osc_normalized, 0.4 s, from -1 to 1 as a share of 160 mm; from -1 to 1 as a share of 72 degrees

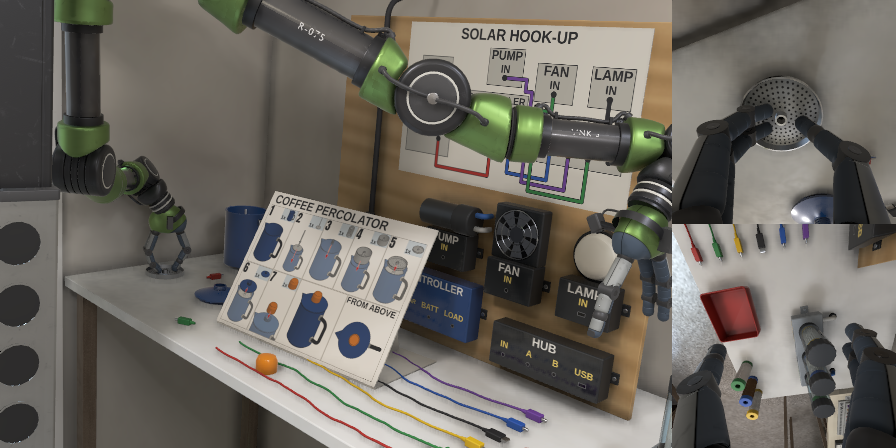R 544 -692 1064, 1 1 -100, 100 4 1, 126, tips 0 -75 146, 12 74 147, -12 74 147. L 394 461 841, 0 0 -100, 97 -26 0, 24, tips 0 21 146, 12 -20 147, -12 -20 147. Base. Camera -375 -1247 1382, 59 78 -22, 81 -59 7

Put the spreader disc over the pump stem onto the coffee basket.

[0.001, -0.002, 0.001, 0.000, 0.000, 0.000, -1.00, 0.000, 0.000, 0.000, 0.000, 0.000, 0.000, 0.000, 0.000, 0.000, -0.001, 0.000, -0.003, 0.000, 0.000, 0.000, 0.79, 0.000, -0.038, 0.000, 0.000, 0.035, 0.000, 0.000, 0.039, 0.000, 0.000, 0.000, 0.000]
